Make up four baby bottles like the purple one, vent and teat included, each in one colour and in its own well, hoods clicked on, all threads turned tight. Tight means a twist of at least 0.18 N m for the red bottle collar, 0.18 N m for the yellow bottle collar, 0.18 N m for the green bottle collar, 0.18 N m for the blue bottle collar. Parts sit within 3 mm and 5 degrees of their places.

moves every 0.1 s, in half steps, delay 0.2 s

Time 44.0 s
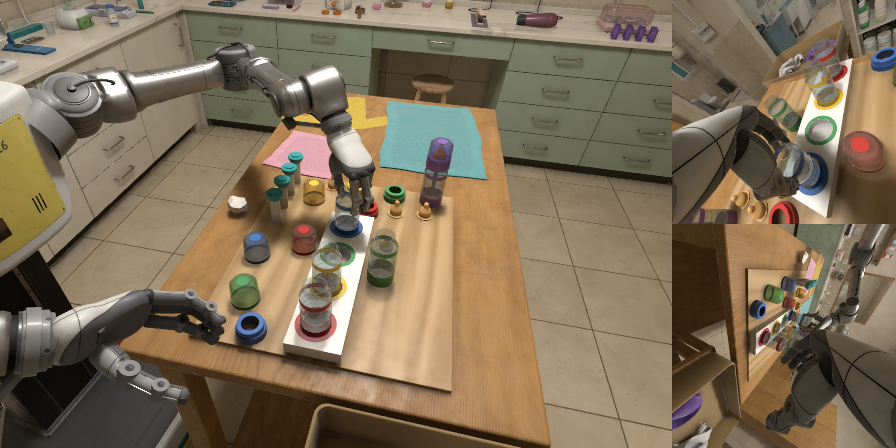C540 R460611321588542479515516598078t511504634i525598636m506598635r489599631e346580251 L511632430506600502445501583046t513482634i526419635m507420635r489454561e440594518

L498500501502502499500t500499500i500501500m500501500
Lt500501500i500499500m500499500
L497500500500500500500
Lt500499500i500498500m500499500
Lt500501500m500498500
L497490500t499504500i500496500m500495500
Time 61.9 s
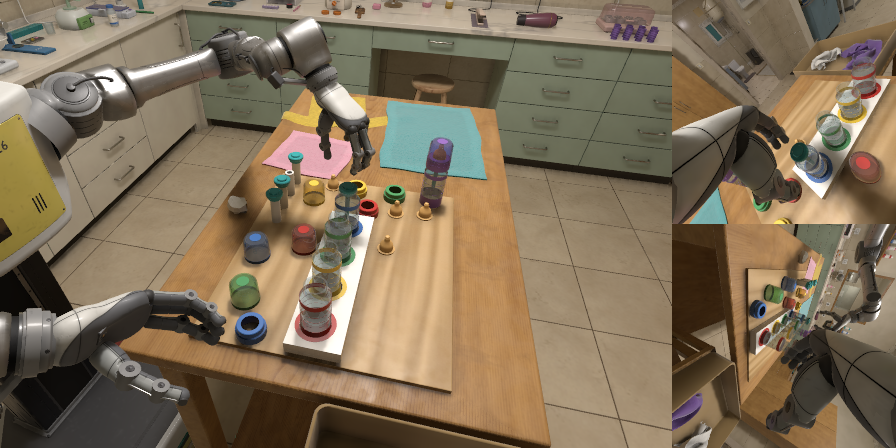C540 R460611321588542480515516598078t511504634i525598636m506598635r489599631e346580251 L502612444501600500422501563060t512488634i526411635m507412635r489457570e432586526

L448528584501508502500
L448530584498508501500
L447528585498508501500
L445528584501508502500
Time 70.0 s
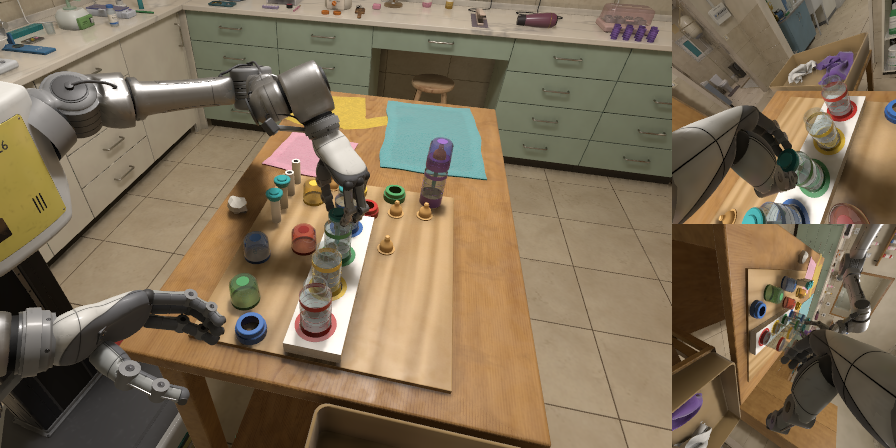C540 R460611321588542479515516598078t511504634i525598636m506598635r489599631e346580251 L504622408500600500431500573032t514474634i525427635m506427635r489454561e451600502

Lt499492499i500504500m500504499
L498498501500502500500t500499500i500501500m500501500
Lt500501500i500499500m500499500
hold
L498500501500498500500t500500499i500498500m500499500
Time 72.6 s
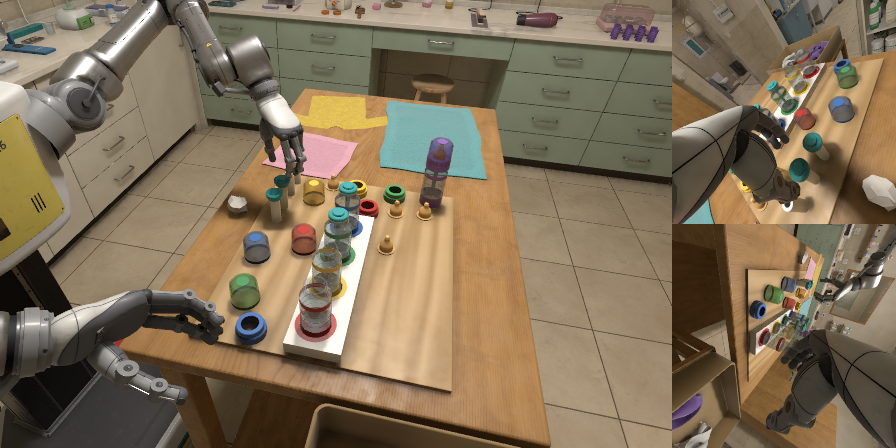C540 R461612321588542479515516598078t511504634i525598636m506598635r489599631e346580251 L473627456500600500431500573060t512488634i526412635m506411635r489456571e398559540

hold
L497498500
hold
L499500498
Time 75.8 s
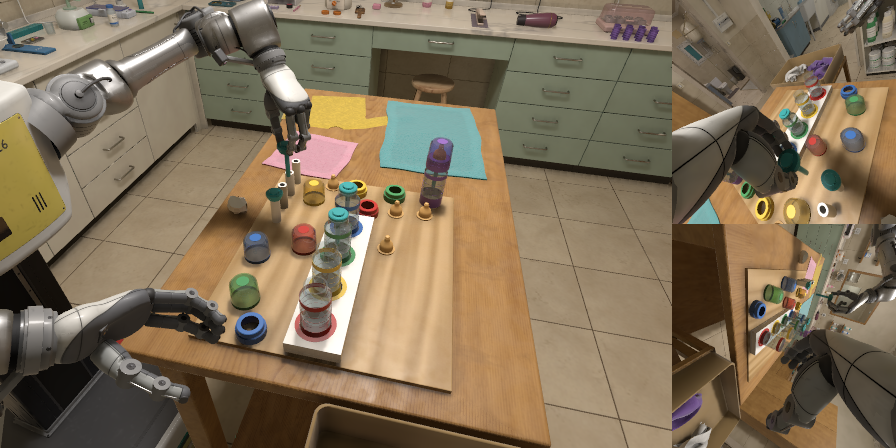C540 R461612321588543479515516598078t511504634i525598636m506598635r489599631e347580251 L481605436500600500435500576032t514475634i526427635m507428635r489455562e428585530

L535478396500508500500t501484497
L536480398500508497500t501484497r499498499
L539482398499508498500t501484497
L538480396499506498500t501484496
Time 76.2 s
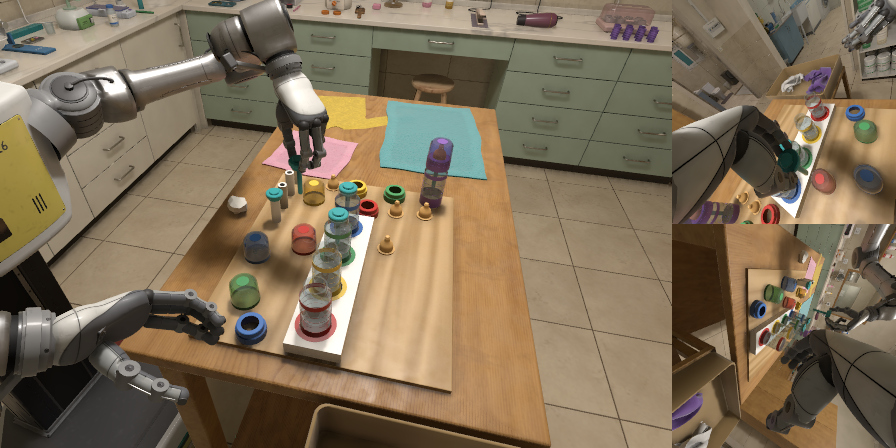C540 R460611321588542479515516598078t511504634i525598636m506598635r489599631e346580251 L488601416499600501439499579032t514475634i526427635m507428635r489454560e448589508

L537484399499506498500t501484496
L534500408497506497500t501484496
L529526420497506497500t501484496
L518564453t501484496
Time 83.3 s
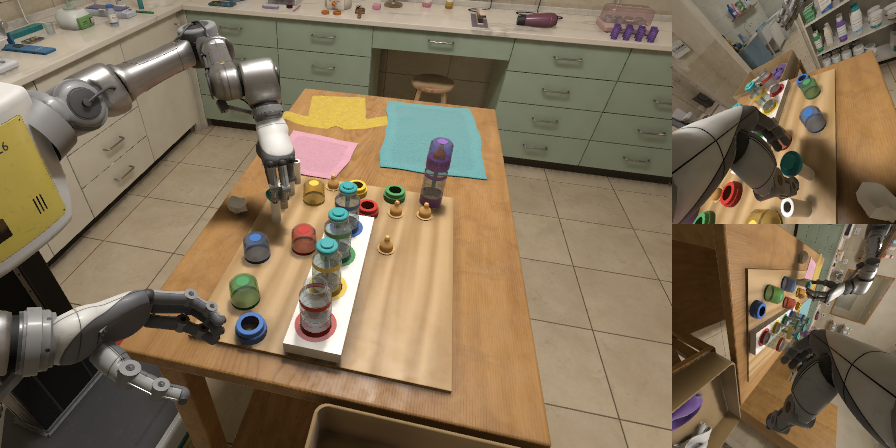C540 R461611321588542479515516598078t511504634i525598636m506598635r489599631e346580251 L469635442500600500461500592047t513481634i526418635m507418635r489457571e414588540

Lt501496500i500505500m500505500
Lt501496500i500505500m500505500
Lt501496500i500505500m500505500
Lt501496500i500505500m500505500
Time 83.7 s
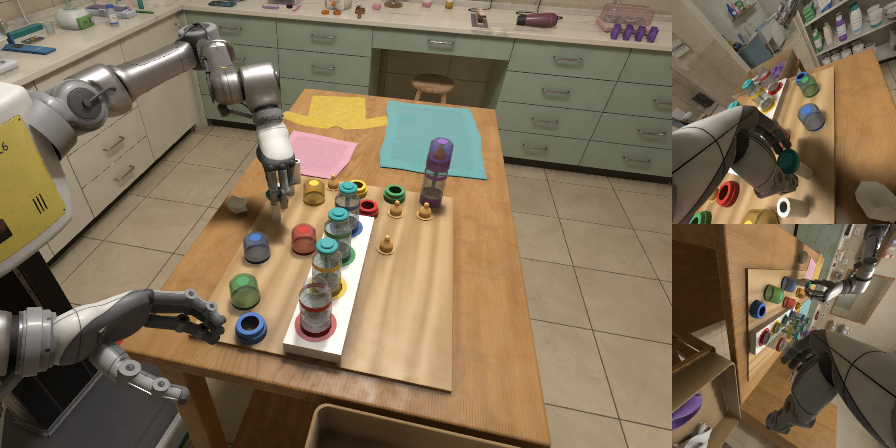C540 R461611321588542479515516598078t511504634i525598636m506598635r489599631e346580251 L469636442500600500460500592036t514477634i526424635m507424635r489457571e414589540

L498498501t500499500i499500500m500501500
Lt500493499i499502499m500502499r500500499
L498494501t501486497i499505499m500505498r500500497
L497470500t502482496i499509498m499508497
L497440500t501483496r500500497
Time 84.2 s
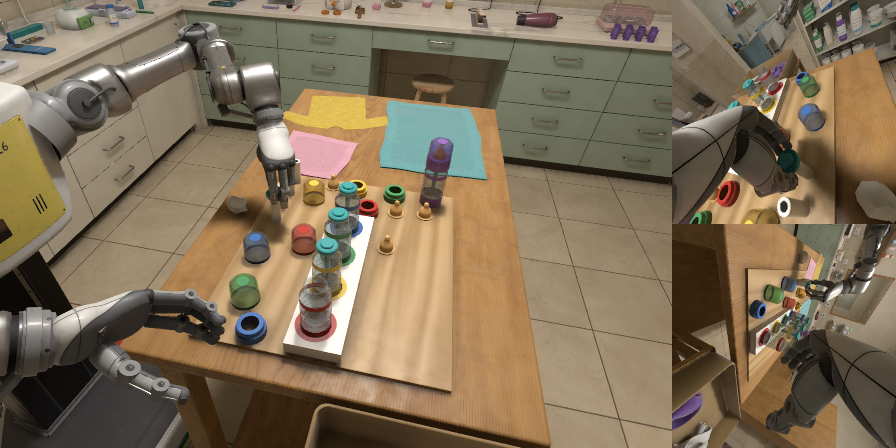C540 R461611321588542479515516598078t511504634i525598636m506598635r489599631e346580251 L469636442500600500460500592034t514476634i526426635m507426636r489457571e413588540

L497412500t501483496i499510498m499510497r500500497
L497396497t501483496r500500497
L503398479t501483496m500509497r500500497
L512412456t501482496r500499497
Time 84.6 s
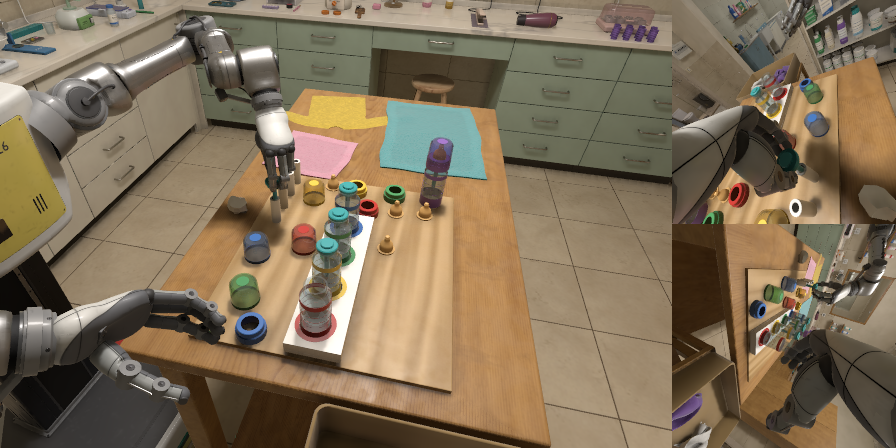C540 R460611321588542479515516598078t511504634i525598636m506598635r489599631e346580251 L469622442500600500460500592031t514474634i526427636m506427635r489457567e414582539

L524438427t501482496r500499497
L530462406t501482496r500499497
L531474395t501482496r500499498
L531476395t501482495r500499498
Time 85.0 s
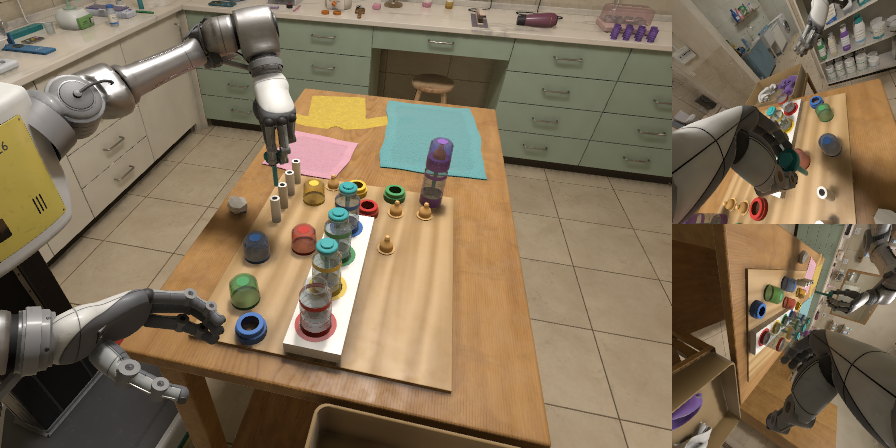C540 R461611321588542479515516598078t511504634i525598636m506598635r489599631e346580251 L473606431500600500460499592031t514475634i526427636m506427635r489456563e433588526

L529476396t501482495r500499499
L529476396t501482495r500498499
L530478397t501482496
L533478398t500482496
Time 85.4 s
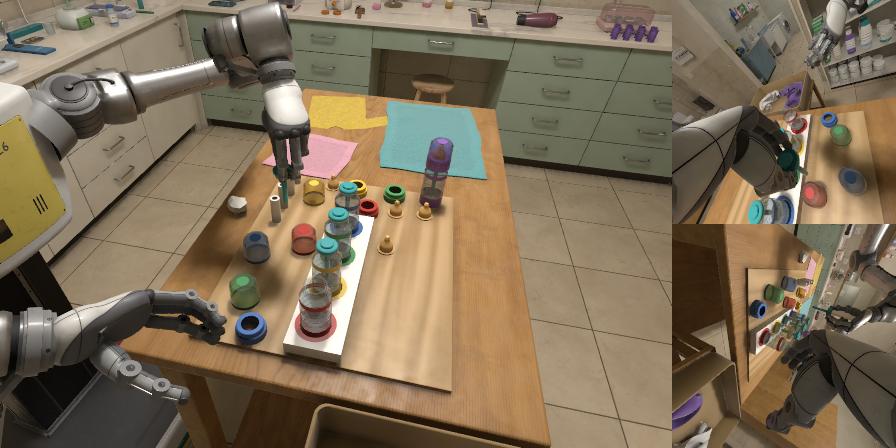C540 R461611321588542479515516598078t511504634i525598636m506598635r489599631e346580251 L480601408499600501460499592031t514474634i526427636m506427635r489454561e451590503

L533478398t500482496
L533478398t500482496
L533478398t500482496
L532486402t500482496
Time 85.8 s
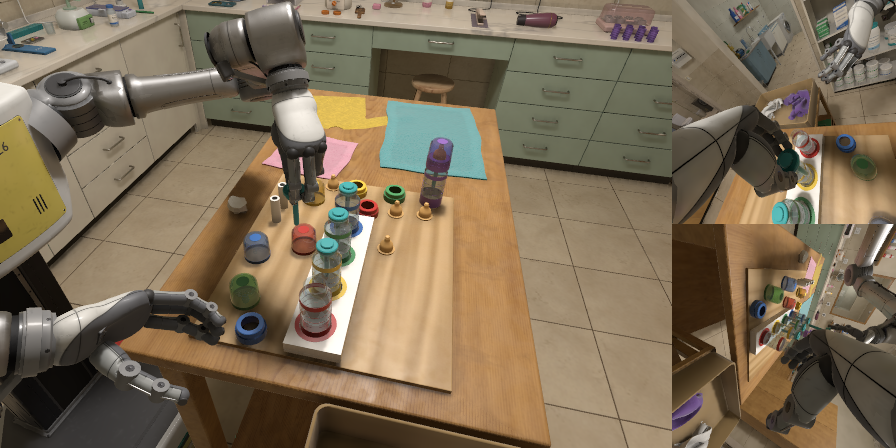C540 R461611321588542479515516598078t511504634i525598636m506598635r489599631e346580251 L489595383499600501460498592031t514475634i526427636m506427635r489453560e460587480

L526518417t500482496
L520552441t500482496
L512584471t500482496
L505602496t500482495
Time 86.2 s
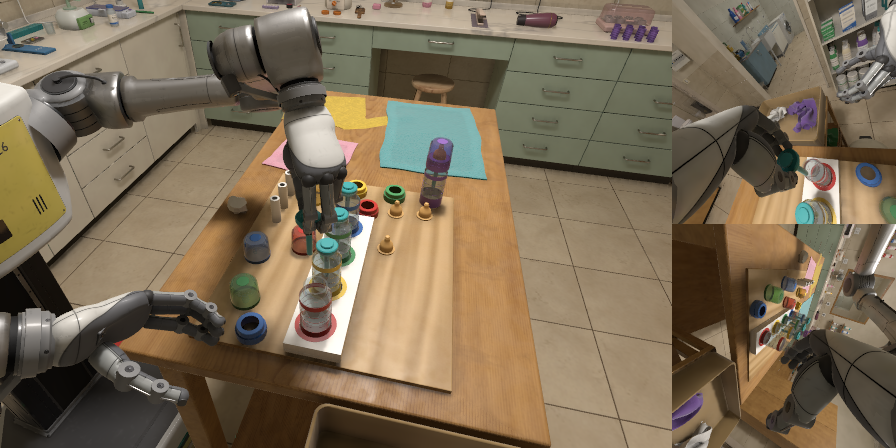C540 R460611320588542479515516598078t511504634i525598636m506598635r489599631e346580251 L494597366499600502461498592031t514475634i526427636m506427635r489453560e463588463

L501592507t500482495e497554521
L500566506t500482495e496538517
L497534503t500482496
Lt500483496
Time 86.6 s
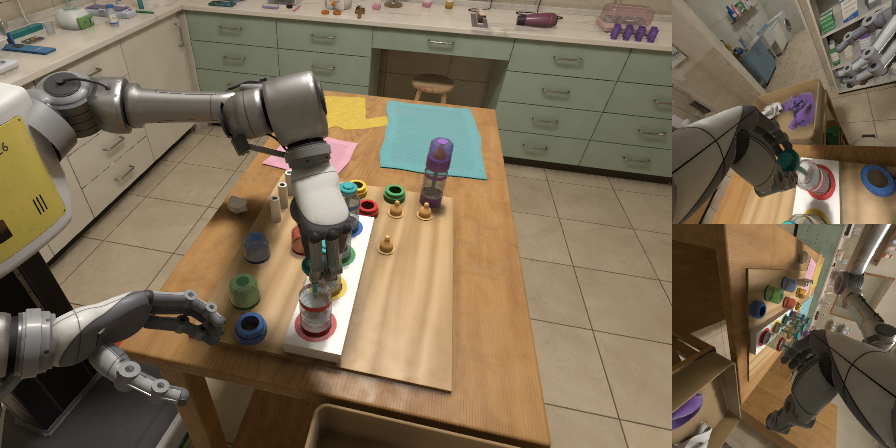C540 R461611321588542479515516598078t511504634i525598636m506598635r489599631e346580251 L495617364500600501460499592031t514474634i526427636m506427635r489453560e463598466

Lt500483496
Lt500482496m500508497
Lt500482496
Lt499482496
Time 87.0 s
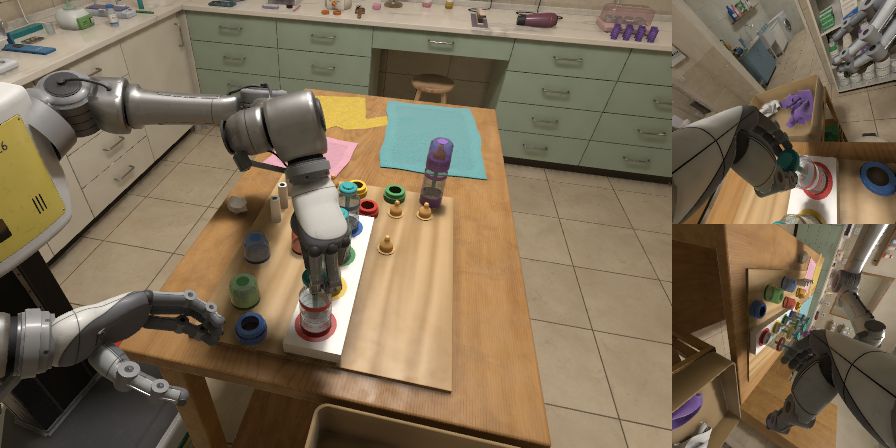C540 R460611321588542479515516598078t511504634i525598636m506598635r489599631e346580251 L495618364500600500460500592031t514475634i526427636m507427635r489453560e463599466

L501498504t499482496
Lt499482496
Lt499482496
Lt499482495
Lt499482495
Lt499482495
L498498504t499483496
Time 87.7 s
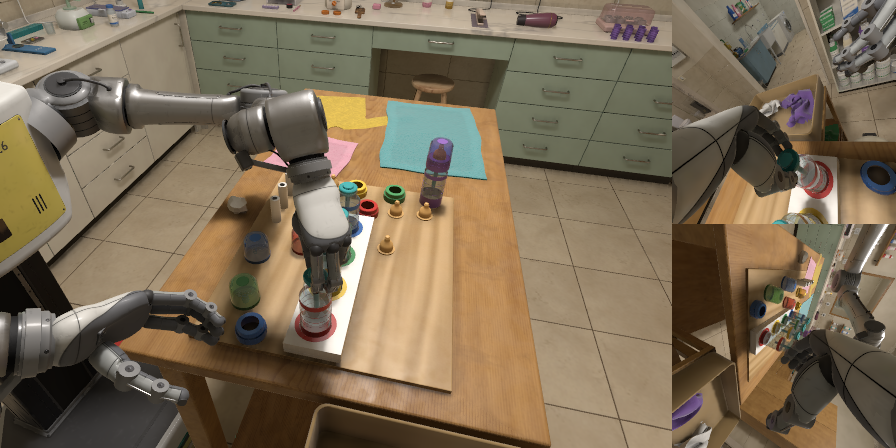C540 R460611321588542479515516598078t511504634i525598636m506598635r489599631e346580251 L495618364500600500460500592031t514475634i526427636m507427635r489453560e463599466

L498500504t499483496
L498504504t499483496
L497510503t499482496
L497514503t499482496
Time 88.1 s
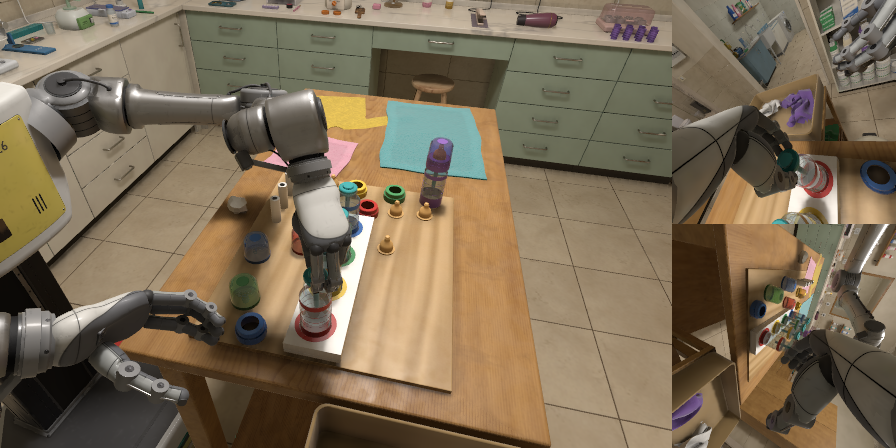C540 R460611321588542479515516598078t511504634i525598636m506598635r489599631e346580251 L495619364500600500460500592031t514475634i526427636m507427635r489453560e463600467

L497516503t499482496
L498512501t499482496
L498506501t499482496
Lt499482496
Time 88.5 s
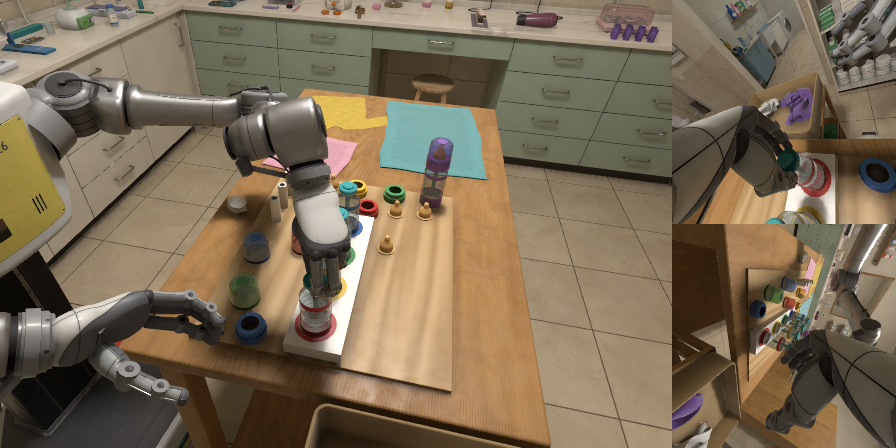C540 R460611321588542479515516598078t511504634i525598636m506598635r489599631e346580251 L495622364500600500460500592031t514475634i526427636m507427635r489453560e462602467

Lt499482496
Lt499482496
Lt499491498i499505499m500504499
L500498503500502500500t500500499i500501500m500501500
Lt500501500i500499500m500499500
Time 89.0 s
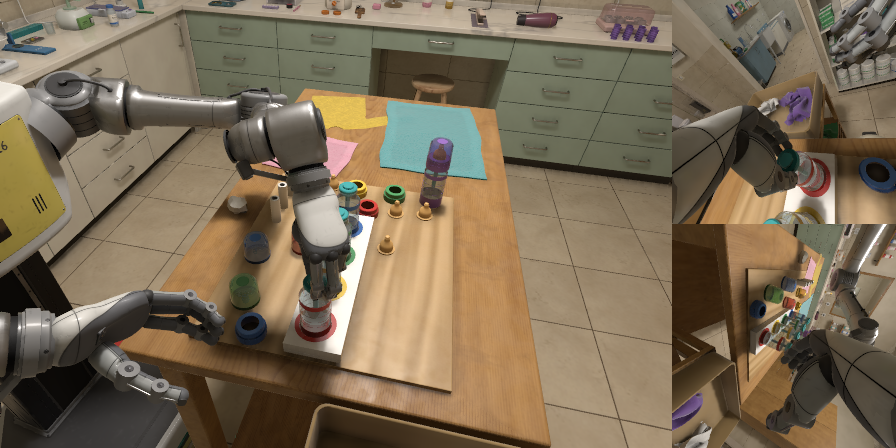C540 R460611321588542479515516598078t511504634i525598636m506598635r489599631e346580251 L495622364500600500460500592031t514475634i526427636m507428635r489453560e462602467

Li500499500
L497500503500498500500t500500501i500498500m500499500
Lt500501500m500499500
L498486501t499504500i500495500m500494500
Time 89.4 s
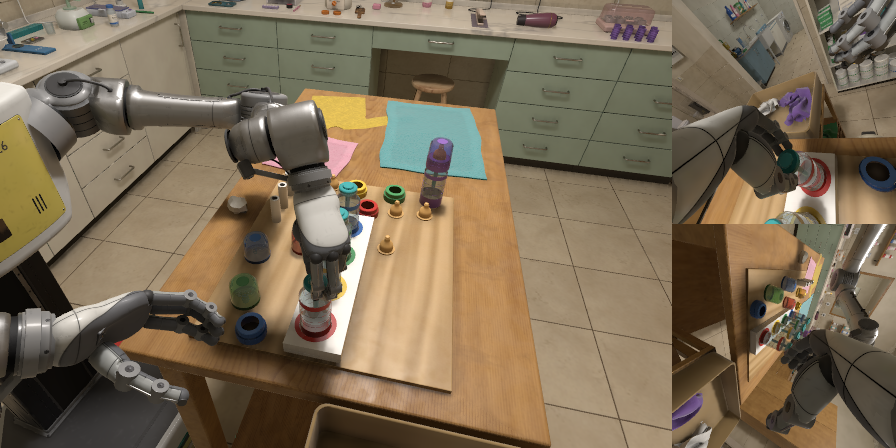C540 R460611321588542479515516598078t511504634i525598636m506598635r489599631e346580251 L495623364500600500461500592035t514477634i526426636m507426635r489453560e462602467

L498466501t499507500i500491500m500489500r500502505
L502446509t499505500m500491500
L510430523500498500500t500502500m500496500r500501506
L523440549500494500500r500501506
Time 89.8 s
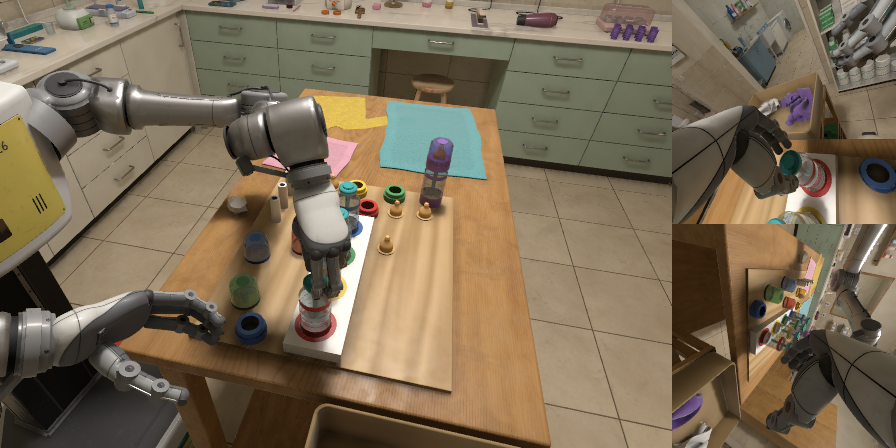C540 R460611321588542479515516598078t511504634i525598636m506598635r489599631e346580251 L495617365500600500460500592050t513483634i526417636m507417636r489455564e463598467

L537468577499490498500r500501505
L548494599500488500500r500502504
L552500603500488500500i499501500
L552500600500488500500
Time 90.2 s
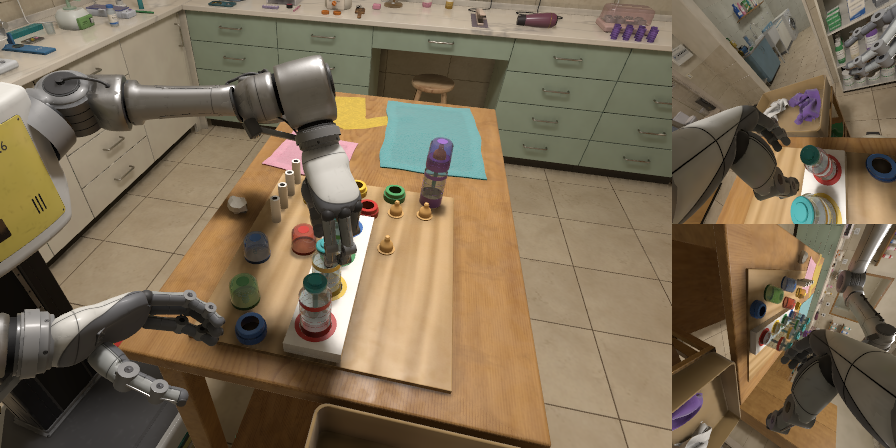C540 R460611321588542480515516598078t511504634i525598636m506598635r489599631e346580251 L501609376500600500455500590050t513482634i526416636m507416635r489456570e461594476

L551498599500490500500
L549506600500490500500
L549516597500488500500
L548530596501488502500
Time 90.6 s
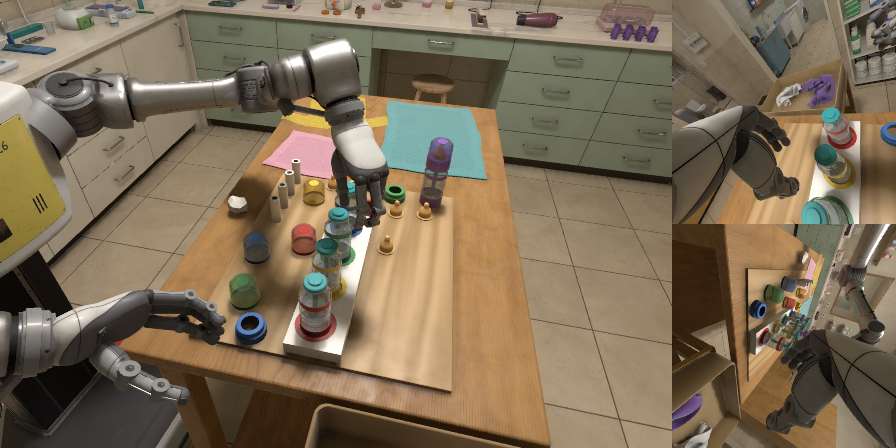C540 R460611321588542480515516598078t511504634i525598636m506598635r489599631e346580251 L513609398500600500449500586050t513482634i525417636m507416635r489457571e457595490

L548538593502490499500e480508544
L546546590502490499500
L544550588500488500500
L543552587500490500500
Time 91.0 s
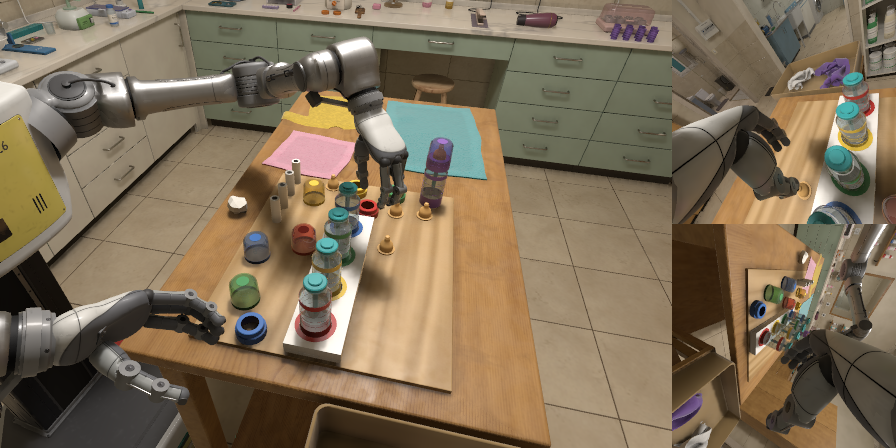C540 R461611321588542480515516598078t511504634i525598636m506598635r489599631e346580251 L524616418500600500442500581050t513482634i525417636m507416635r489457571e453597500

L543554587502490499500
L542554585502490499500
L542554583502490499500
L536552572502490499500
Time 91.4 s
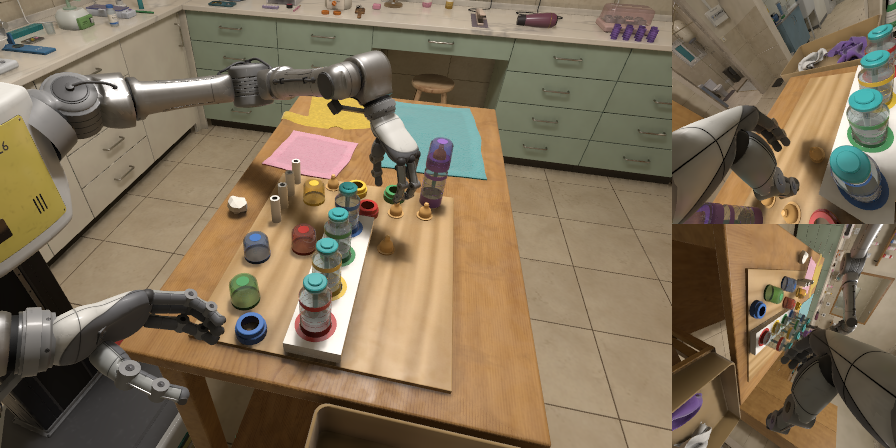C540 R460611321588542479515516598078t511504634i525598636m506598635r489599631e346580251 L534628437499600500436500577050t513482634i525417636m507416635r489457571e449601506

L523548551
L512534526499496498500
L503516510
L498500501502500499500
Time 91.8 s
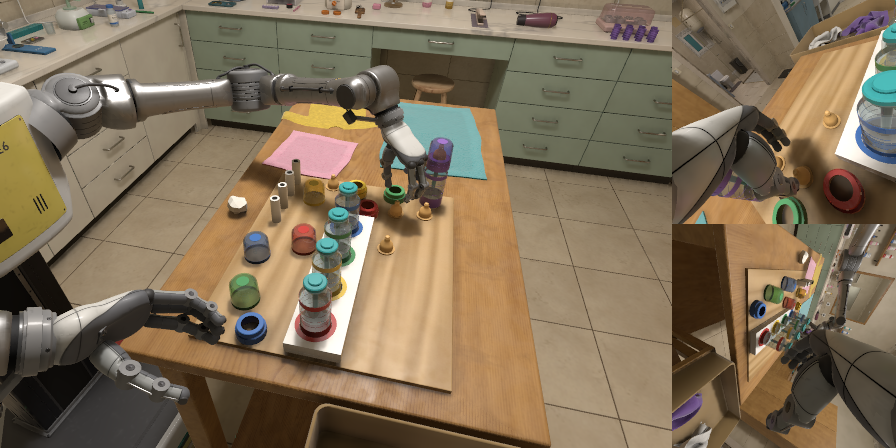C540 R461611321588542479515516598078t511504634i525598636m506598635r489599631e346580251 L541639450500600500432500573050t513482634i525417636m507416635r489457571e447605508

hold
hold
hold
hold
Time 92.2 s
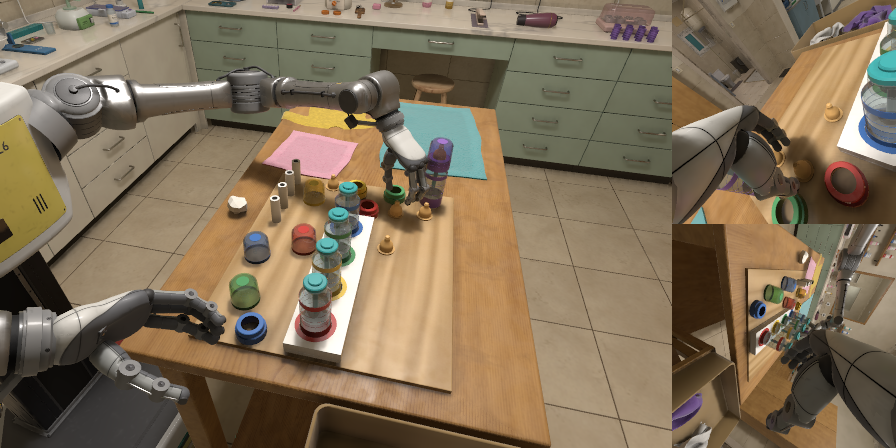C540 R460611321588542479515516598078t511504634i525598636m506598635r489599631e346580251 L541640451500600500431500573050t513482634i525417636m507416635r489457571e447605508

L497496497
L496496495
hold
hold
hold
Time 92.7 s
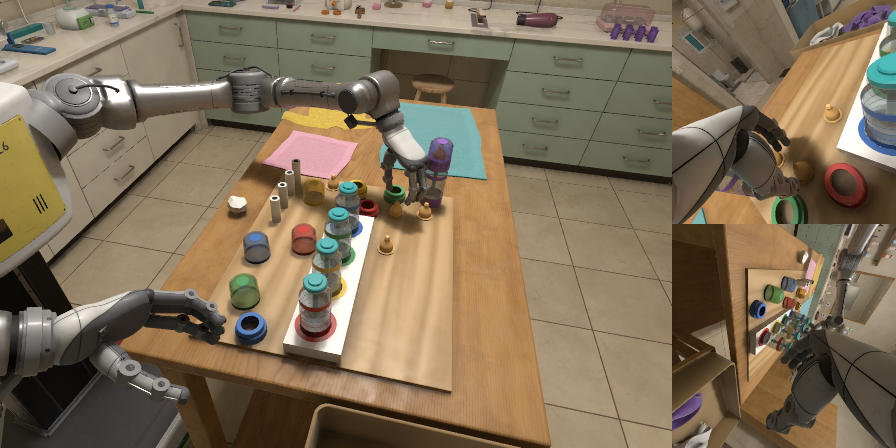C540 R461611321588542479515516598078t511504634i525598636m506598635r489599631e346580251 L541640450500600500431500573050t513482634i525417636m507416635r489457571e447605508

L498516501t501496500i500505500m500504500
L498534501t501495500i500506500m500505500
L498542501t501495500i500506500m500505500
L497538503t501495500i500507500m500505500
L497528500t501495500i500507500m500505500
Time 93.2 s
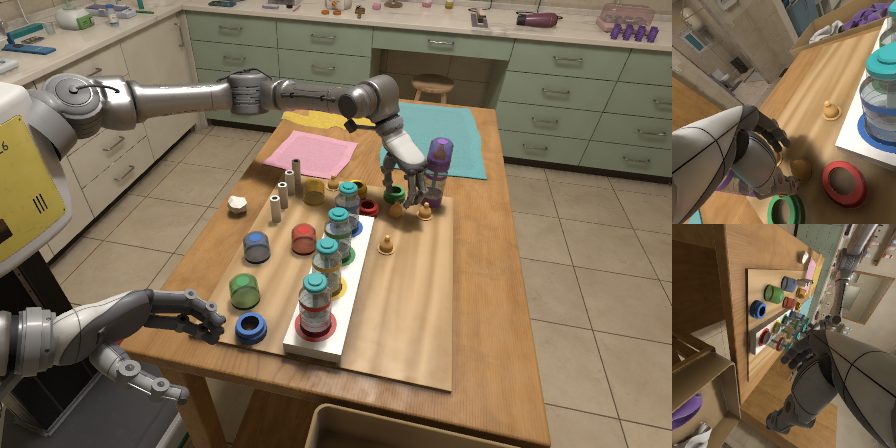C540 R460611321588542479515516598078t511504634i525598636m506598635r489599631e346580251 L541645450500600500431500573042t514479634i525422636m507420635r489457571e447608508

L497520500i500507500m500505500
L497510500t501496500i500507500m500505500
Lt501495500i500507500m500505500
Li500507500m500505500
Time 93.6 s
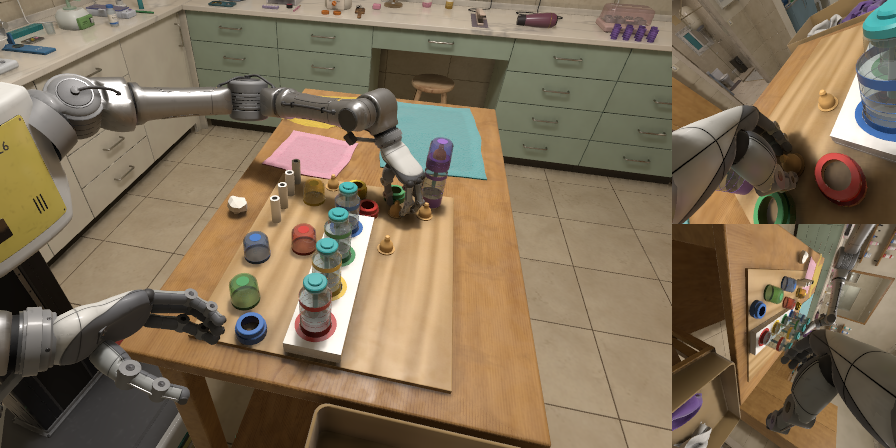C540 R461611321588542479515516598078t511504634i525598636m506598635r489599631e346580251 L541651451500600500431500573030t515474634i525430636m507426635r489457571e446611508

Lt500500499i500502499m500505500
Lm500505500
Lm500505500
Lt500499500m500506500
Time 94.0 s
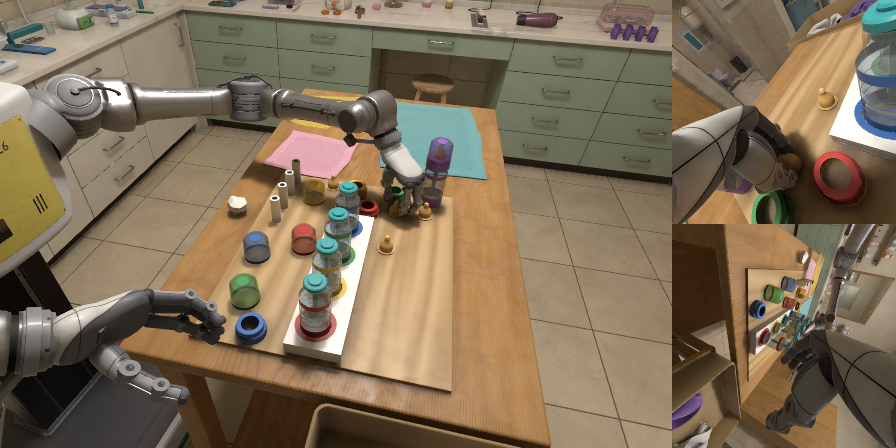C540 R460611321588542479515516598078t511504634i525598636m506598635r489599631e346580251 L541651451500600500431500573024t515473634i526433636m507432636r489457571e446611508

L496492498t500500501m500506500
L490470495500502500500t500495500i500502500m500502499
L481446490500508500500t501489498i499504499m500502498r500499498e504472502
L465424477500516500500t501486497i499505499m500503497r500500497
